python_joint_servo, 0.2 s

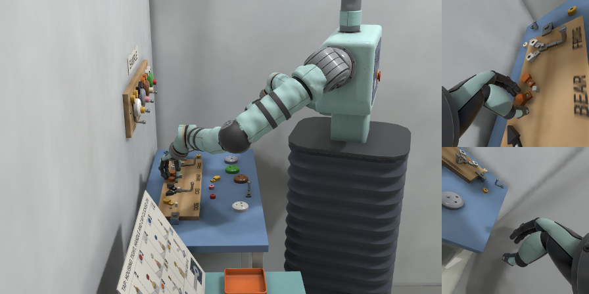R joints -4 21 -5 125 42 -97 44, 378 -267 935, 0 0 -100, 100 1 0, 31, tips 12 17 104, 20 61 105, 5 61 105. L joints 44 39 -60 78 52 -50 46, 542 166 869, 0 0 -100, -93 36 0, 32, tips 12 -17 105, 20 -61 105, 6 -61 105. Torso joints 372. Base. Camera -176 1676 1639, 31 -88 -37, -94 -33 -1
right.servo_j([-0.061, 0.367, -0.090, 2.185, 0.732, -1.685, 0.770])
right.gripper.move(0.031)
right.move_thumb(0.012, 0.017, 0.104)
right.move_index(0.020, 0.061, 0.105)
right.move_middle(0.005, 0.061, 0.105)
left.servo_j([0.774, 0.684, -1.045, 1.359, 0.914, -0.867, 0.799])
left.gripper.move(0.032)
left.move_thumb(0.012, -0.017, 0.105)
left.move_index(0.020, -0.061, 0.105)
left.move_middle(0.006, -0.061, 0.105)
torso.move(0.372)
base.move(0.000, 0.000, 0.000)

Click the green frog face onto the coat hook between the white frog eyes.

left.servo_j([0.775, 0.685, -1.044, 1.362, 0.915, -0.871, 0.802])
left.move_middle(0.006, -0.062, 0.105)
